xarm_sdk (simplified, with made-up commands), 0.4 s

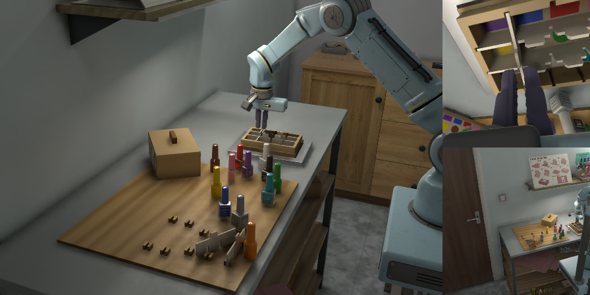R 598 -233 82, 0 1 -100, -100 -4 0, 8. Base. Camera 186 1133 634, 34 -85 -41, -93 -37 2
arm.set_servo_cartesian([597.8, -232.8, 81.5, -180.0, 0.4, -87.5])
arm.set_gripper_position(94)
base.move(0.0, 0.0, 0.0)

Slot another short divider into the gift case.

arm.set_servo_cartesian([584.9, -146.3, 117.7, -179.8, 0.3, -73.8])
arm.set_gripper_position(153)
base.move(0.0, 0.1, 0.0)
